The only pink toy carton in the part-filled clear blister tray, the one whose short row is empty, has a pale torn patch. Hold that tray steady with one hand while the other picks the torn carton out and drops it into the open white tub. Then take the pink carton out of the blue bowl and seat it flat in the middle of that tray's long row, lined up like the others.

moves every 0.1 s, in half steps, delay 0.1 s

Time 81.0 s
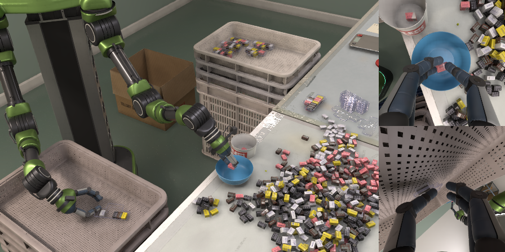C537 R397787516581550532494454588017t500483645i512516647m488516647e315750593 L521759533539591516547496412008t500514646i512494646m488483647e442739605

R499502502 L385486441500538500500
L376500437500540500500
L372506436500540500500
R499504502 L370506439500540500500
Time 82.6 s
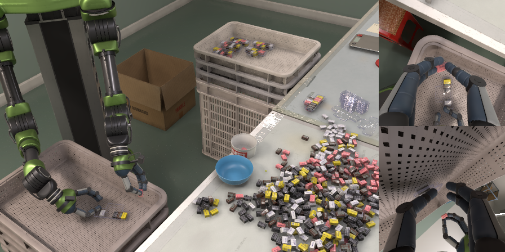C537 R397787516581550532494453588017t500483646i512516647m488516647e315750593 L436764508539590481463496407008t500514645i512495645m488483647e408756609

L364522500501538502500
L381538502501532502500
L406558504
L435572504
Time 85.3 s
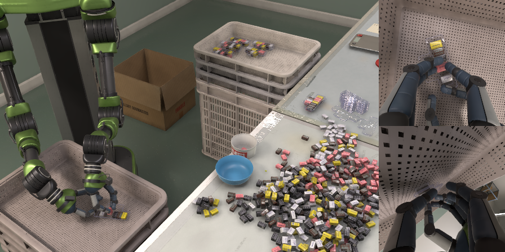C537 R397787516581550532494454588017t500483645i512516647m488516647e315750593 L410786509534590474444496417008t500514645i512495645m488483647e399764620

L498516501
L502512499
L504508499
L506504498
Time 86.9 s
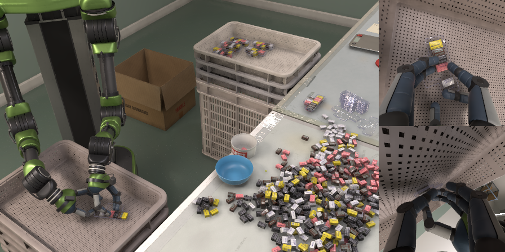C537 R397787516581550532494454588016t500483646i512516647m488516647e315750593 L412788509531587462444484419020t500520646i512484646m488480647e400767627

Rt500497501
Rt500497500 L499502496i500499500
hold
Rt500496500
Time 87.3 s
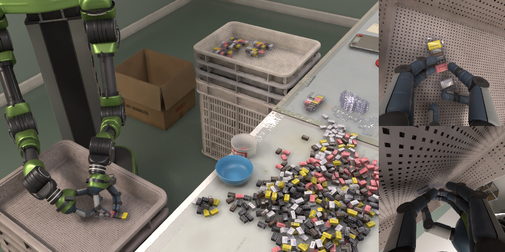C537 R397787516581550532494454588016t500483645i512516647m488516647e315750593 L412789508531587461444483419021t500520646i512482647m488481646e400767627

hold
L498498501
hold
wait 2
L498500501
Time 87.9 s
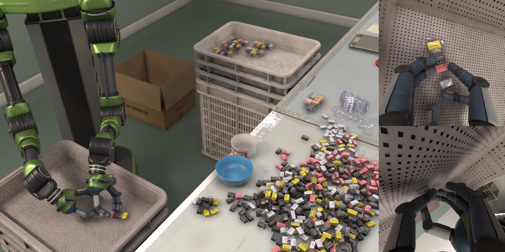C537 R397787516581550532494454588017t500483645i512516647m488516647e315750593 L411789508531587461444483419021t500520646i512482647m488481646e400767627

Rt500497502
hold
L498498501
hold
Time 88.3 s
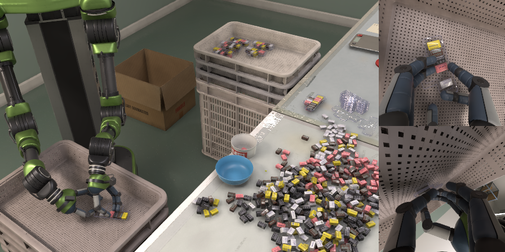C537 R397787516581550532494454588016t500483646i512516647m488516647e315750593 L411789508531587461444483419021t500520646i512482647m488481646e400767627

hold
L499494504m500501501
R499502502 L500488506
R497492503 L500476508m500501500
R492478502 L502468506501500502500t500504500i500496500m500496500
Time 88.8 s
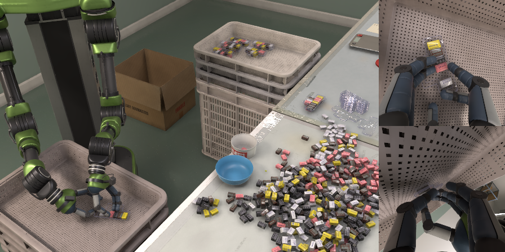C537 R397787516581550532494454588016t500483646i512516647m488516647e315750593 L411788508531587461444483419021t500520646i512482647m488481647e400767627

R480464495 L501472504503496505500t500512500i500487500m500488500
R465454486t500500499 L502482501508492508500t500520500i500479500m500480500
R454450481t500502499 L502492501511490512500t500525500i500474500m500475500
R447446479t500503499 L502496501512488513500
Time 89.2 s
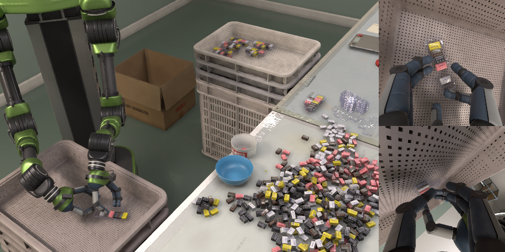C537 R394782515581550532494453588019t500481646i512516647m488516647e313750592 L412784509529589464446484417049t500534646i512467647m488468647e400766624

R445442479 L503498503512488513500m500488499
R443436478 L503498503512488513500
R443432478 L503498503512488513500
R443432478 L502500501512488513500
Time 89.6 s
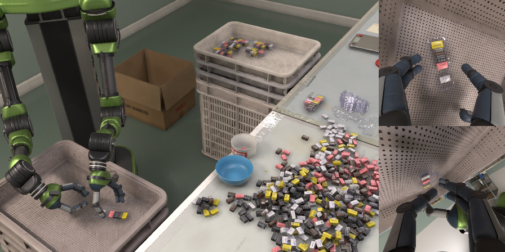C537 R385773511581550532494453588016t500483646i512516647m488516647e310749589 L412784509524593471453485413079t500548646i512452647m488452647e401764621

R450442482 L502500501514488513500
R459452486 L502498501512488513500
R475470492 L503498503512488513500
R487484497 L503498503512488513500
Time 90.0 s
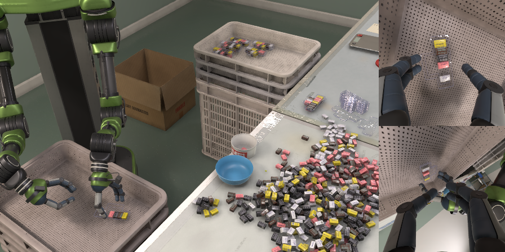C537 R377764508581550532494453588016t500483646i512516647m488516647e307747587 L412785509519596480460488409079t500549646i512452647m488452646e402762617

L503498503512488513500
L503500503514488513500
L502498501512488513500
L502498501512488513500
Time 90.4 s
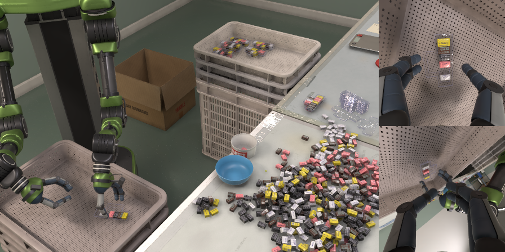C537 R376763507581550532494453588016t500483646i512516647m488516647e307747586 L413785510513598487467492406079t500549646i512452647m488452646e403760614

L502500501512486513500
L503500503512486513500
L505500503512488513500
L503500503512488513500
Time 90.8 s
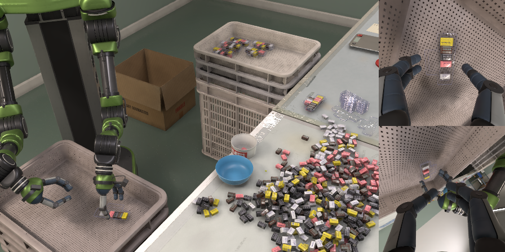C537 R376763507581550532494453588016t500483646i512516647m488516647e307747586 L413785510506600494475496403079t500549646i512452647m488452646e405758611

L502504501509492510500
L501506502506494507500
L501506502
hold
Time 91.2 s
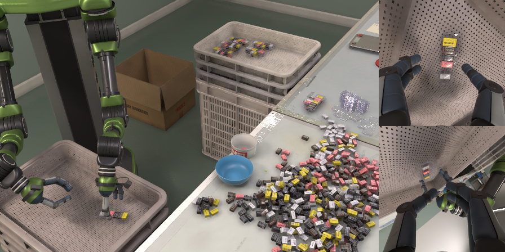C537 R376763507581550532494453588016t500483646i512516647m488516647e307747586 L413786510500600500480500402079t500549646i512452647m488452646e406757609

L501500502
hold
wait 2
L498506501
L498514501
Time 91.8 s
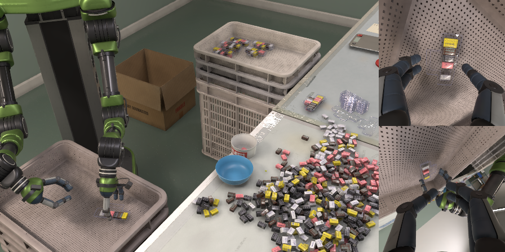C537 R376763507581550532494453588016t500483646i512516647m488516647e307747586 L414786510500600500480500402079t500549646i512452647m488452646e406757609

L496520501
L499522502
L499522502
L499520502
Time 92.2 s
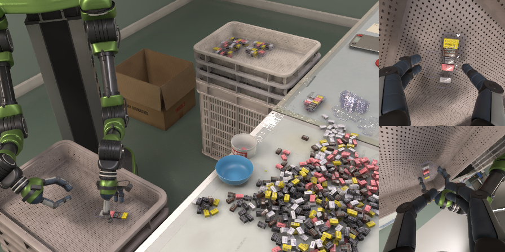C537 R376763507581550532494453588016t500483646i512516647m488516647e307747586 L413790510500600500480500402079t500549646i512452647m488452646e406757610

hold
hold
hold
Lt500496500i500504500m500505500
Li500505500
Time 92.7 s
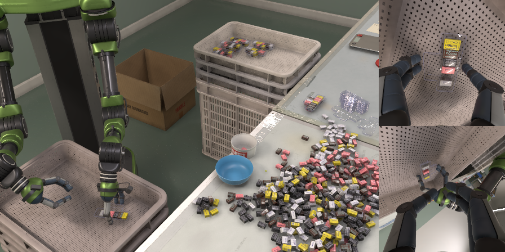C537 R376763507581550532494453588016t500483646i512516647m488516647e307747586 L413792510500600500480500402078t500548646i512453647m488453646e405758611

Lt500496500i500505500m500505500
Lt500495500i500505500m500505500
Lt500495500i500505500m500505500
Lt500495500i500505500m500505500
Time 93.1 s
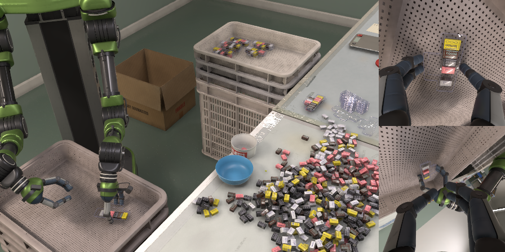C537 R376763507581550532494453588016t500483646i512516647m488516647e307747586 L413792510500600500480500402066t500542646i512459647m488459646e405758611

Lt500500499i500505500m500505500
Lt500497500i500502500m500502500
Lt500493499i500504500m500504500
Lt500491500
Li500505499m500505499
hold
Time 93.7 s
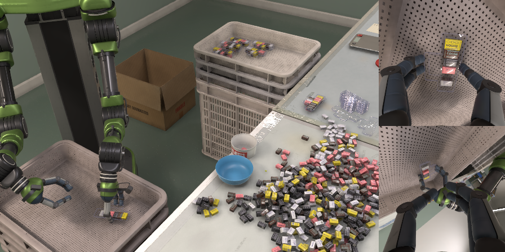C537 R376763507581550532494453588016t500483646i512516647m488516647e307747586 L413792510500600500480500402064t500541645i512460647m488460647e405758611

Lt500493499
Lm500506500
hold
hold
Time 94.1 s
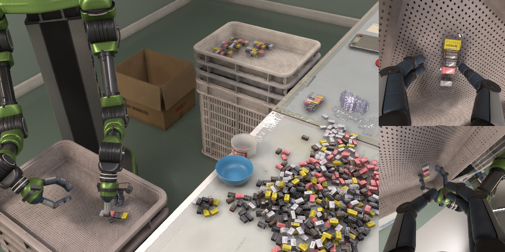C537 R376763507581550532494453588016t500483646i512516647m488516647e307747586 L413792510500600500480500402064t500541645i512460646m488460646e405758611

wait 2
L501486502
L501472502
L501458502
L500448500
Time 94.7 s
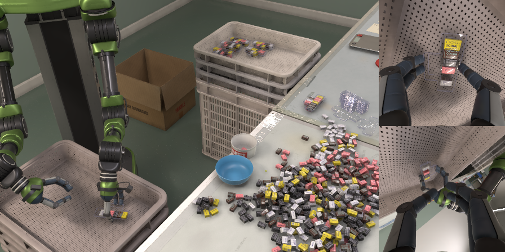C537 R376763507581550532494453588016t500483646i512516647m488516647e307747586 L413790510500600500480500402064t500541645i512460646m488460647e406757610

L499436502
L498422501
L501412502
L509406502
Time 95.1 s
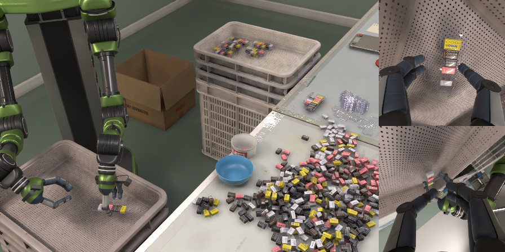C537 R376763507581550532494453588016t500483646i512516647m488516647e307747586 L413779510500600500480500402064t500541645i512460646m488460647e406755607

L532416504502494501500
L559428505501490502500
L591452507500484500500
L614468508500482500500
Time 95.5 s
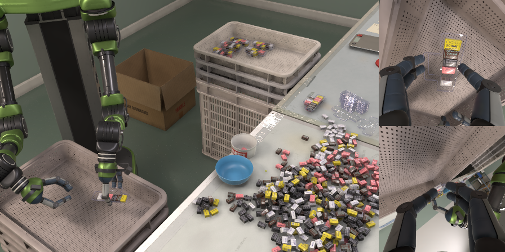C537 R376763507581550532494453588016t500483646i512516647m488516647e307747586 L419767510499600500483500401064t500541645i512460646m488460647e410751603

L626480509500480500500
L633484509500478500500
L633486509500478500500
L633486511499478498500
